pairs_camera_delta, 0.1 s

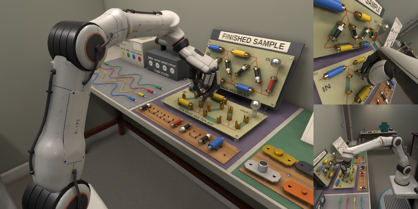R 178 -45 945, 4 89 45, 94 11 -31, 7, tips 21 53 177, 34 81 178, 9 81 178, -15 61 79, -31 60 73. Base. Camera 483, -5 -87 -49

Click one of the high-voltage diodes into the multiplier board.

position x=+0 y=+8 z=+5 rotation rx=-2.5 ry=-0.7 rz=+0.5 grip=-7 thumb thumb_x=+2 thumb_y=+24 thumb_z=-9 index index_x=-2 index_y=-11 index_z=-4 middle middle_x=-1 middle_y=-12 middle_z=-6 ring ring_x=+0 ring_y=+0 ring_z=-1 little little_x=+1 little_y=+0 little_z=+0 | base forward=+0 left=+0 turn_left=+0.0
